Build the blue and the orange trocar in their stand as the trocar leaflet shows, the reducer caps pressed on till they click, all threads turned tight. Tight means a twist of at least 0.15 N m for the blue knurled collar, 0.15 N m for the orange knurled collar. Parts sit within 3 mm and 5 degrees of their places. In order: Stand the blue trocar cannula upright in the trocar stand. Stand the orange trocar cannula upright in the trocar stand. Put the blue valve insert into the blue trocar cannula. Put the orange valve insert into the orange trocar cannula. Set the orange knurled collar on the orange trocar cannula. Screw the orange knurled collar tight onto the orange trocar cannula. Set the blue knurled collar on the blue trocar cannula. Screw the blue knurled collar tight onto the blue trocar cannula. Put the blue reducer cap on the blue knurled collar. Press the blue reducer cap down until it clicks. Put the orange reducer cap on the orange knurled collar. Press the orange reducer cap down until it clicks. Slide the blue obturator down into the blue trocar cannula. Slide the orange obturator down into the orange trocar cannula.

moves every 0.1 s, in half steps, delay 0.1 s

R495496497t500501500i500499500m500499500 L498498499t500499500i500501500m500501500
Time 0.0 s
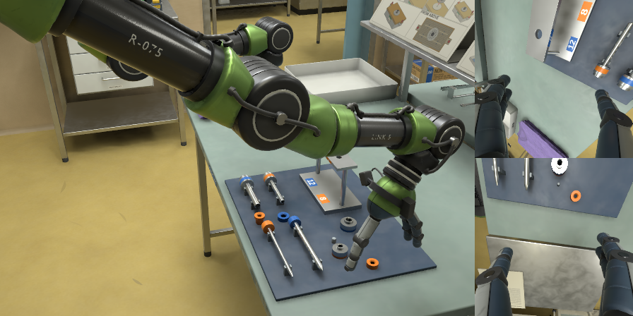C530 R560648421500600500588500547126t500425646i512574647m488574647e502561394 L526636536542588522422548459126t500575645i512426647m488426647e439573490

R493496506502492500500t500509500i500491500m500491500 L501490494495498495500t500491500i500509500m500509500
R492496516504480499500t500512500i500488500m500488500 L504476484485498487500t500488500i500512500m500512500
R481500533508460500500t500511500i500489500m500489500 L510460475468494477500t500489500i500511500m500511500
R471502548511442502500t500510499i500490499m500490499 L517450467453492466500t500489500i500511500m500511500
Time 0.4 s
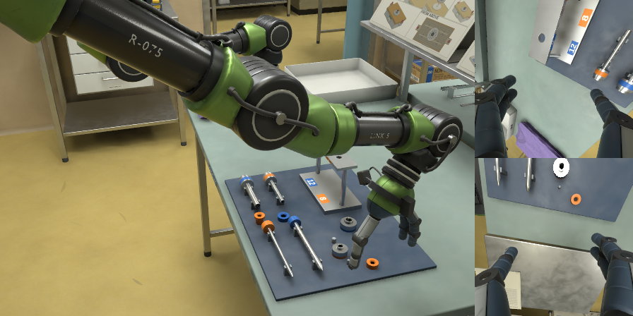C530 R560648422500600501585499552111t500435646i512563647m488563647e501562395 L526634534545587519425549456112t500565646i512436647m488436647e438574490

R459504558511428503500t500511500i500489500m500489500 L518444463442490459500t500489500i500511500m500511500
R453504559511422503500t500511500i500489500m500489500 L520442462438490456500t500489500i500511500m500511500
R445506553508420506500t500512500i500488500m500488500 L518444463435490454500t500489500i500511500m500511500
R444504547506418509500t500511500i500489500m500489500 L518446463435488452500t500489500i500511500m500511500
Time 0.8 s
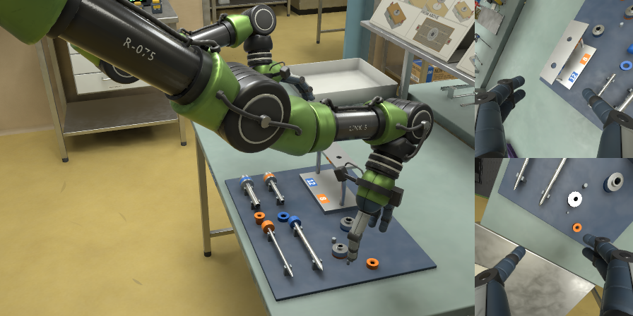C530 R554649432496600507557496582086t500448646i512551647m488551647e496565399 L530625528564577495439547436087t500552646i512449647m488449647e433576493

R440504541503418512500t500511500i500489500m500489500 L518450463435488452500t500489500i500511500m500511500
R439502538501418514500t500511500i500488500m500488500 L518450463435488452500t500489500i500511500m500511500
R438502534499420515500t500512500i500488500m500488500 L520450462435488452500t500489500i500512500m500512500
R437500530496420516500t500501500i500499500m500499500 L521448460434488450500t500497499i500503499m500503499
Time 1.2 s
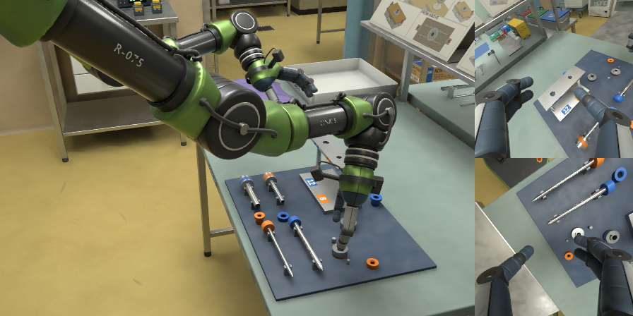C530 R544649439486599505513497599059t500461646i512537647m488537647e488570403 L534616521583551476456534417060t500539646i512462647m488462647e428578495

R438498525492420516500t500508499i500494499m500494499 L521446458437488452500t500489498i500509499m500509499
R437496522488420517500t500505500i500495500m500495500 L522444455437490454500t500497500i500502500m500502500
R436496518486422518500t500507499i500494499m500494499 L521448458447492460500t500490498i500508499m500508499
R436494516482422519500t500515496i500488498m500488498 L518456465457494469500t500500501i500500501m500500501
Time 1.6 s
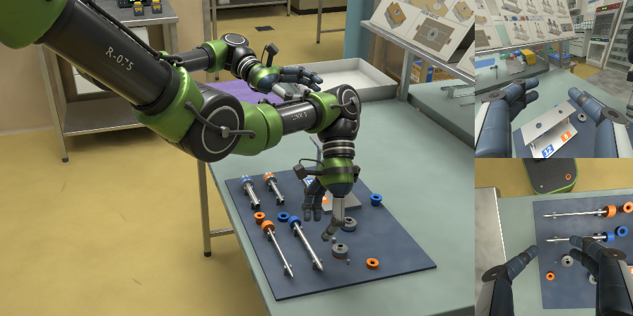C530 R533649443477597491467501594045t500469645i512531647m488531647e481573406 L539606514594516470468511406045t500531645i512469646m488469646e425581494

R434492510478422520500t500504499i500497499m500497499 L510470475474494480500
R434490508476424520500t500497501i500502501m500502501 Lt500503501i500498500m500498500
R433486504472426519500 Lt500502500
R434484500470426520500i500503501m500503501
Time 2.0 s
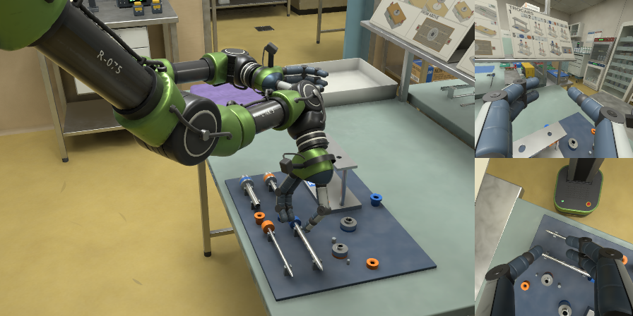C530 R523648445476592468429506570037t500473645i512527646m488527646e472576409 L541601511596500472472500404044t500531646i512469647m488469647e425582492

R437480495465428519500
R438476491461430518500
R443468485459432516500
R448462482456432515500
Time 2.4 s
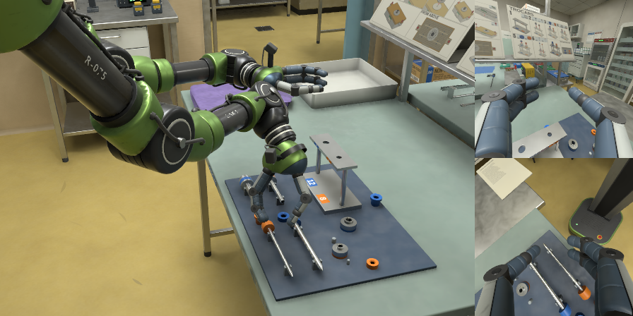C530 R512645444486580442406508533041t500470645i512529647m488529647e463580409 L541601511596500472472500404045t500532645i512469646m488469646e425582492

R460456479454436513500
R470450477451440512500
R483456480457450509500
R492466483465460507500
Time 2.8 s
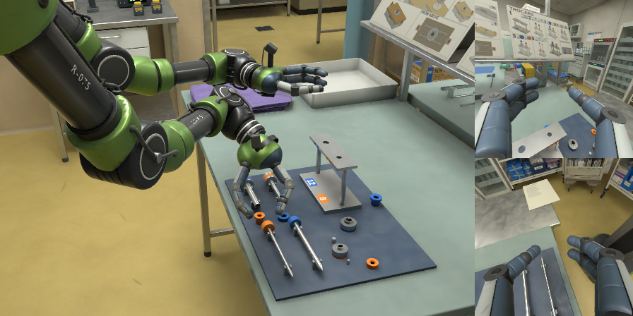C530 R506637440507561421400504494041t500470645i512529647m488529647e453585406 L541601511596500472472500404045t500532645i512469646m488469646e425582492

R500480490476474504500
hold
hold
hold
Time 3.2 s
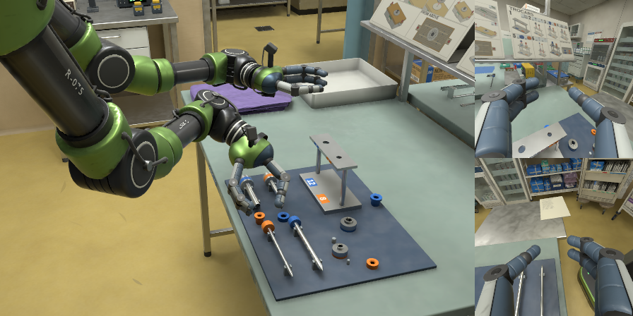C530 R506633439518550415402500479041t500470645i512529647m488529647e449587403 L541601511596500472472500404045t500532645i512469646m488469646e425581492

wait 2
L499496494
R498498492 L498496492
L498496492
L496496493
hold
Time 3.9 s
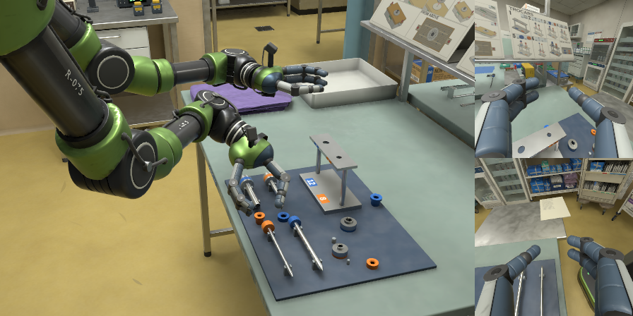C530 R506633439518550415402500479041t500470645i512529647m488529647e449588403 L541601510596500472472500404045t500532645i512469646m488469646e425582492

hold
hold
hold
B502504500
B506512501
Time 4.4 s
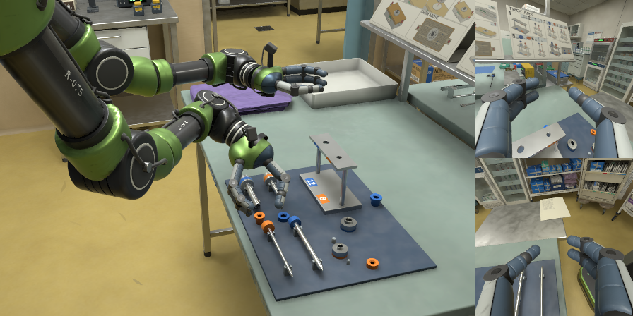C530 R506633439518550415402500479041t500470645i512529647m488529647e449588402 L541601510596500472472500404045t500532645i512469646m488469646e424582491

B511523502
B516534503
B520544504
B523551505
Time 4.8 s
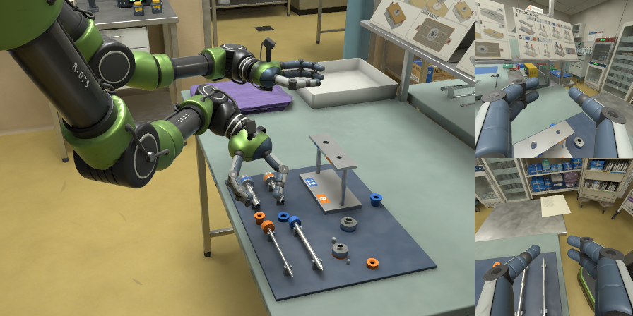C530 R506633449518550416402500479041t500470645i512529647m488529647e449588412 L540601521596500473473501404045t500532645i512469646m488469646e424582501

B526557505
R496498499 B528561505
B529562505
B528561506
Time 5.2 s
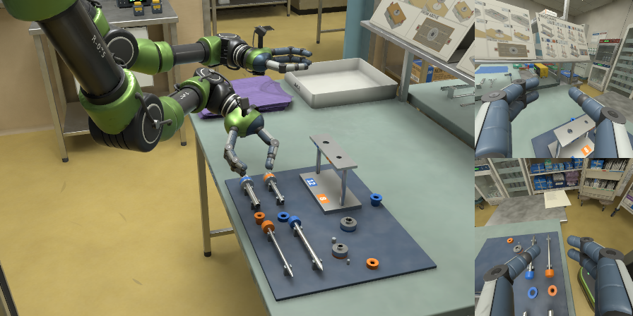C530 R503633478520550416403500477041t500470645i512529647m488529647e447588437 L536601551597500474474500403045t500532645i512469646m488469646e421582526

B527560505
B525556505
B523550504
B520542504
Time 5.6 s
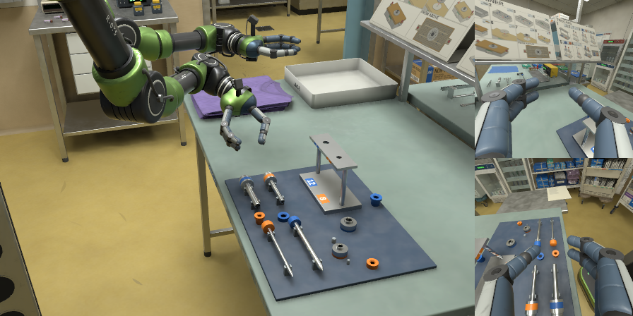C530 R500633507521550416403500476041t500470645i512529647m488529647e445588465 L532601579597500475475500403045t500532645i512469646m488469646e417582553

L500496492500500500500 B516533503
B510523502
B505512501
hold
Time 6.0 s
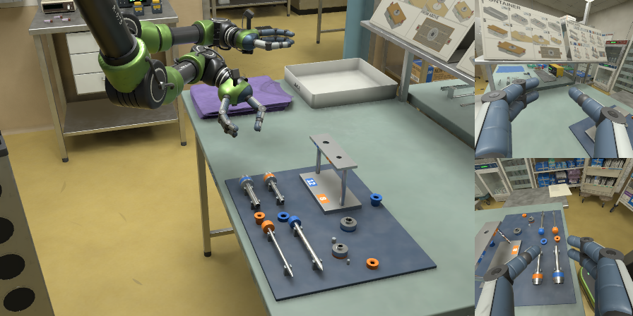C530 R499633521522550416403500475041t500470645i512529647m488529647e443588481 L530601595597500476476500403045t500532645i512469646m488469646e415582569

hold
hold
hold
L499500504
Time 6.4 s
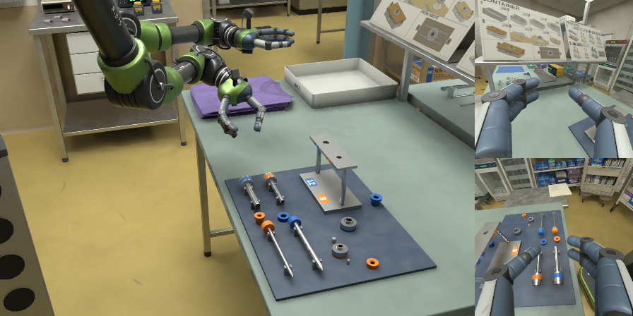C530 R499633520522550416403500475041t500470645i512529647m488529647e443588482 L530601593597500476476500403045t500532645i512469646m488469646e415582570

hold
hold
hold
hold
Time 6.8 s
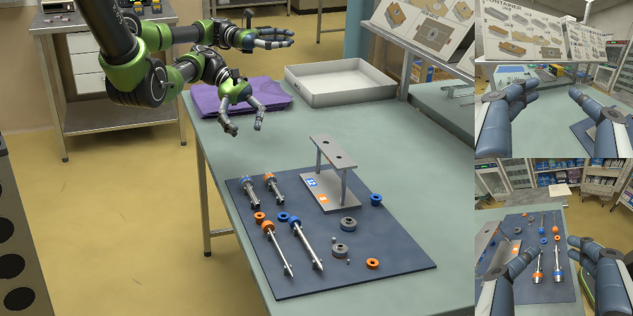C530 R499633521522550416403500475041t500470645i512529647m488529647e443588483 L530601595597500476476500403045t500532645i512469646m488469646e415582570

hold
hold
hold
R500500498 L500500498
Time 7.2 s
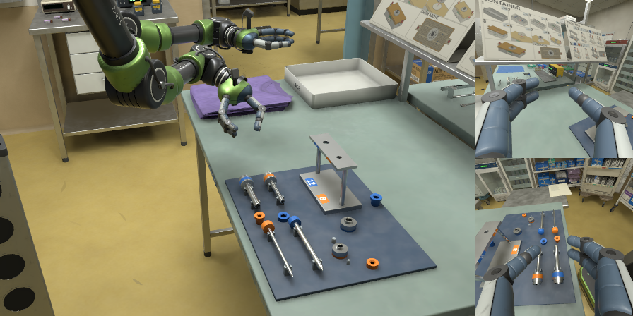C530 R499633521522550416403500475041t500470645i512529647m488529647e443588482 L530601594597500476476500403045t500532645i512469646m488469646e415582570

R500510498e502510501 L498508499e503508503
R499526496e502526501 L499524496e502524501
R499544496e503542503 L499544496e503540503
R499560496e503550505 L499560496e505548505
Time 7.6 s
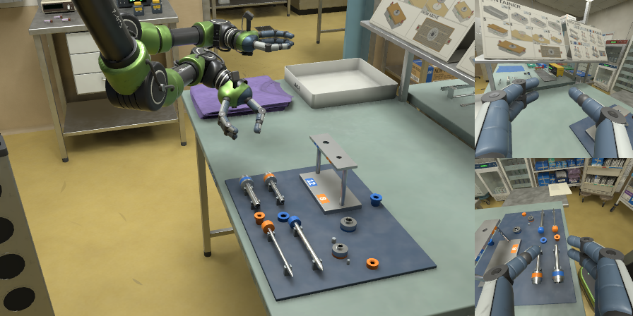C530 R499636521522550416403500475041t500470645i512529647m488529647e443589482 L530603594597500476476500403045t500532645i512469646m488469646e415583570

R500564498e503552505 L499564496e505550505
R500560498e503552503 L499558496e505550503
R498554499e501552504 L499552496e503550503
R497552497e500552502 L497550497e503550503
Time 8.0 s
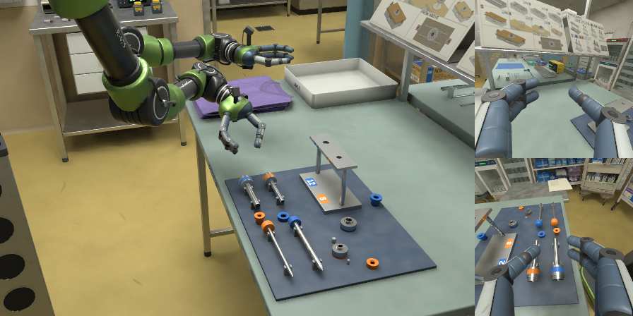C530 R499646521522550416403500475041t500470645i512529647m488529647e443598483 L530614594597500476476500403045t500532645i512469646m488469646e415592571

R497544497e500552500 L497544497e502552501
R499530496e502546500 L497530497e500544500
L500512498
hold
